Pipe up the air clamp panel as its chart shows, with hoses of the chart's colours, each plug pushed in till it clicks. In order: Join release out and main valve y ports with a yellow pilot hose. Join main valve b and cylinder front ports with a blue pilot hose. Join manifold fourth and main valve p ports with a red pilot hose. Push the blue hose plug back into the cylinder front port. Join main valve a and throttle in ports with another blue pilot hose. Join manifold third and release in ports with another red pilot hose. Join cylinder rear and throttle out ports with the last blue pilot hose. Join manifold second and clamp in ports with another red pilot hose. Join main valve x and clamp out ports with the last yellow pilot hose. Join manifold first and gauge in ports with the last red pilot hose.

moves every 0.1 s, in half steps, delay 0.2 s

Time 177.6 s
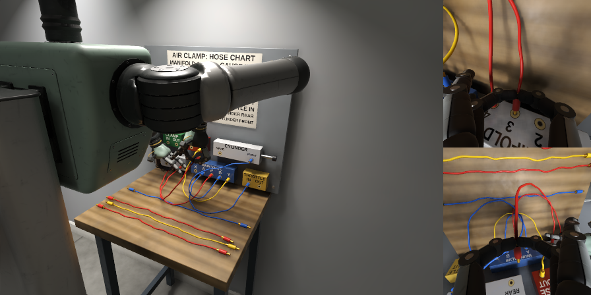C522 R480604467487598515411482542000t500490628i523586642m500507631r477579645e548515417 L445642523538593500415535539000t500510628i523421645m500493630r477418644e357538496

L510480526t500484489i500497499m500525481
L513480532t500486491i500495498m500522484r500498499
L517478541t500488492i500495498m500519486r500496498
L520476546t500490494i500494497m500516490r500494497
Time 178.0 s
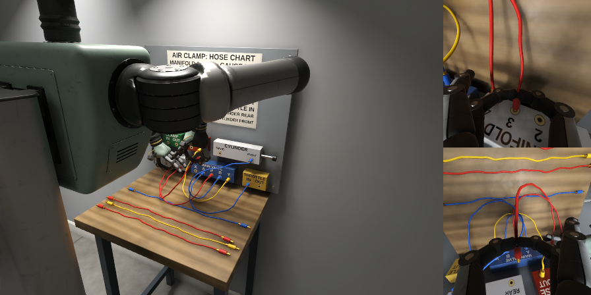C522 R480604467487598515411482542000t500490628i523586642m500507631r477579645e548515417 L445641524537593499415534539000t500510629i523421644m500493631r477420644e358537496

L521472550t500492495i500494496m500513492r500493496
L521470550t500491494i500494496m500514491r500494496
L519476540t500490494m500515490r500495497
L513484527i500497498m500516489
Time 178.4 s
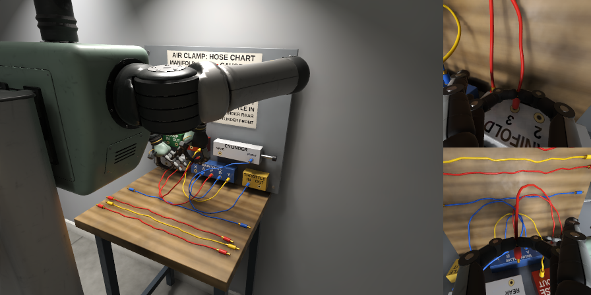C522 R479603466488598516411482542000t500490628i523586642m500507631r477579645e548515417 L445639525537593499415534539000t500511630i523414641m500493632r477414641e359537496

L507492514t500489493m500517488
L502496504e491494500
L500496496m500518487r500501500
L500496496t500488492i500501501m500519486r500501501
